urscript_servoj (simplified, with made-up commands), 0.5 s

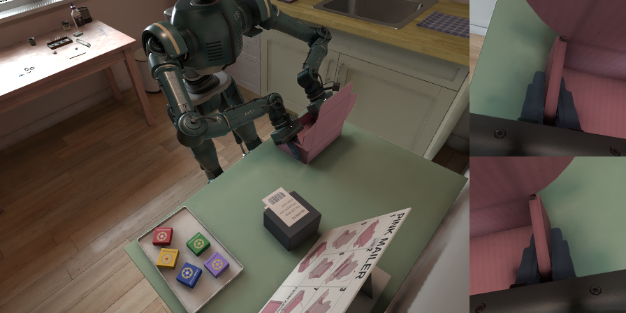R joints 66 24 -91 104 25 -81 87, 513 -48 25, 66 -1 -75, -1 -100 1, 9. L joints 53 44 -76 114 22 -74 72, 513 162 27, 67 0 -74, -1 -100 -1, 9. Torso joints 358. Base. Camera 915 -695 783, -53 46 -71, 70 71 -7
right: servoj([1.1530, 0.4170, -1.5898, 1.8138, 0.4385, -1.4211, 1.5104])
right: rq_move(233)
left: servoj([0.9254, 0.7703, -1.3250, 1.9872, 0.3753, -1.2868, 1.2628])
left: rq_move(234)
set_torso([0.358])
set_base([0.000, 0.000, 0.0000])

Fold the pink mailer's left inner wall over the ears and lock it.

right: servoj([1.1368, 0.4094, -1.6142, 1.7950, 0.3984, -1.4011, 1.5204])
right: rq_move(180)
left: servoj([0.9077, 0.7663, -1.3373, 1.9718, 0.3613, -1.2685, 1.2724])
left: rq_move(176)
set_torso([0.356])
set_base([0.000, 0.000, -0.0002])
